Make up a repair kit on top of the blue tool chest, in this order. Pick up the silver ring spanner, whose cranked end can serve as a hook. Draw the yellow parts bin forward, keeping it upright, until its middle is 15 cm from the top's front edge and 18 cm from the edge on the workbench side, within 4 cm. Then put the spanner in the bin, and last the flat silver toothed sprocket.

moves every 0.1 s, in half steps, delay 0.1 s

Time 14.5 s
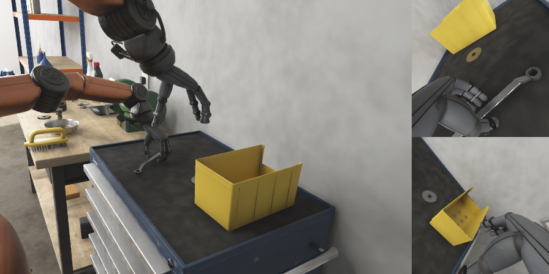C520 R491550404500600500584500554081t513490603i518589604m503590605r489590602e428475332 L465611496492598484408499539027t513481604i518442605m504441605r490442602e400551459

Lt500497500i500504500m500505500r500505500
Lt500497500i500505500m500505500r500505500
L500498500t500497500i500505500m500505500r500505500
Lt500497500i500505500m500505500r500505500
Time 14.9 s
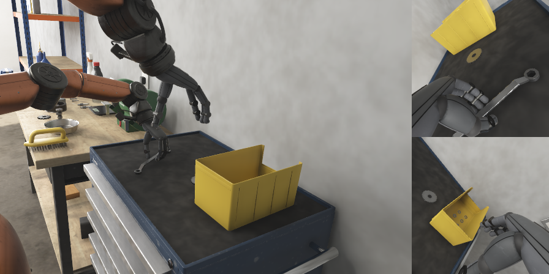C520 R491550404500600500584500554081t513490603i518589604m503590605r489590602e428475332 L465611496492598484408499539019t513478604i518447605m504447605r490447602e399550459

Lt500497500i500505500m500505500r500505500
Lt500496500i500505500m500505500r500505500
Lt500499500i500505500m500505500r500506500
Lt500502500i500505500m500505500r500506500
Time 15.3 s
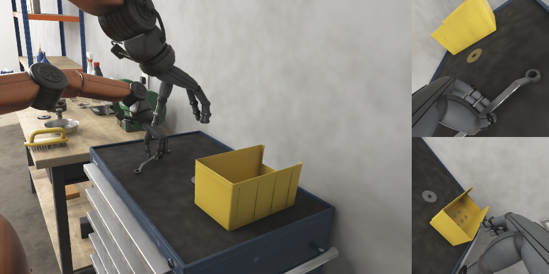C520 R491550404500600500584500554081t513490603i518589604m503590605r489590602e428475332 L465611496492598484408499539010t513476604i518452606m503453606r489453603e399550459

Li500506500m500501500r500501500
Lt501489498i500505498m500502499r500502499
Lt502474491i499511494m500506496r501504498
Lt504463482i498518489m501510494r501506497
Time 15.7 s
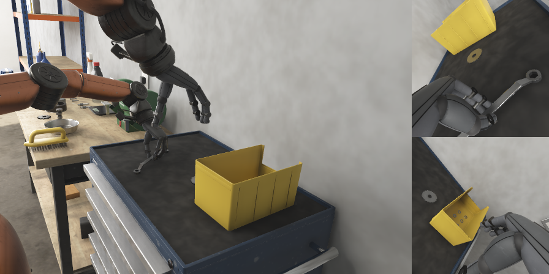C520 R491550404500600500584500554081t513490603i518589604m503590605r489590602e428475332 L465611496492598484408499539007t513475604i518455605m503455605r489456602e399550459

Lt504464481i498520489
Lt504465481i498522488m501511494
hold
hold
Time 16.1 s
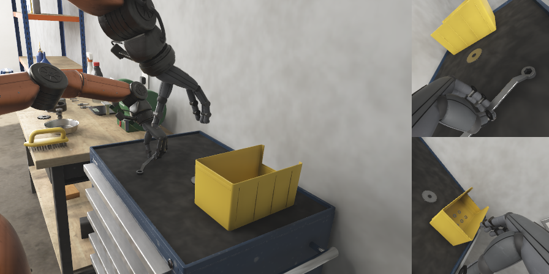C520 R491550404500600500584500554081t513490603i518589604m503590605r489590602e428475332 L465611496492598484408499539006t515473604i518455605m508456604r490457601e399550459

Rt501500500i500501500 Lt502465481r500503499
Rt520513502i501508497m500504499r500501500
Rt544538495i502516491m500514497r499508497
Rt548562479i504529480m500529489r498517492 Lm497511494r501504498
Rt525575463i504526479m500528487r496526484
